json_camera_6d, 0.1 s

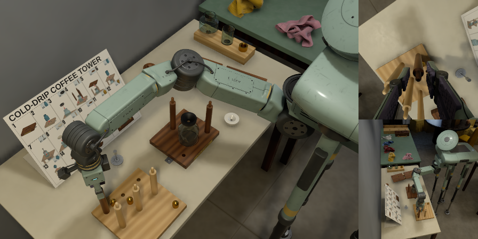R -235 199 1091, -1 62 78, -35 -73 58, 33. Base. Camera 1156, 0 -62 -78
{"arm": {"position": [-0.235, 0.199, 1.091], "rotation": [-0.937, 0.269, -0.222, -0.349, -0.735, 0.582], "gripper": 0.033}, "base": [0.000, 0.000, 0.000]}

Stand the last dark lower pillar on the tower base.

{"arm": {"position": [-0.235, 0.207, 1.103], "rotation": [-0.938, 0.267, -0.223, -0.348, -0.734, 0.584], "gripper": 0.033}, "base": [0.000, 0.000, 0.000]}
